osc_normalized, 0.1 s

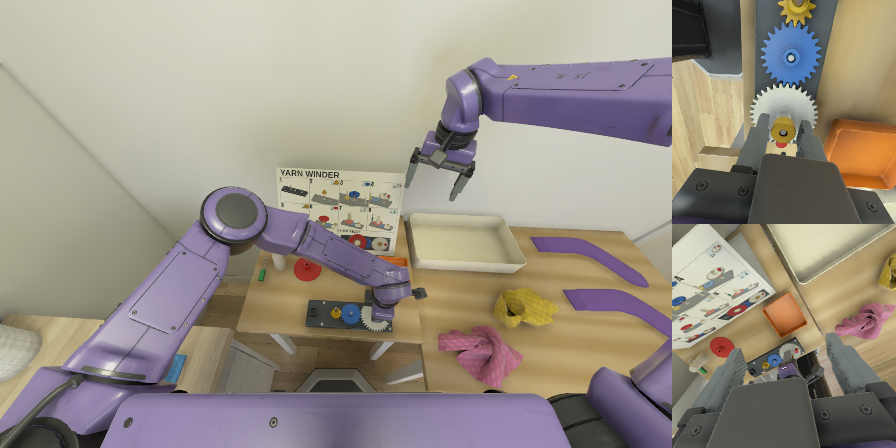R 520 -225 363, 0 0 -100, -42 -91 0, 94. L 325 -119 61, 0 1 -100, 99 -14 0, 34. Base. Head 0 52. Camera 125 0 728, 62 0 -79, 0 -100 0

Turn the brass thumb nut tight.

[0.000, 0.000, 0.000, 0.000, 0.000, 0.000, -1.00, 0.000, 0.001, -0.005, -0.001, 0.000, 0.349, 0.27, 0.000, 0.000, 0.000, 0.000, 0.000]
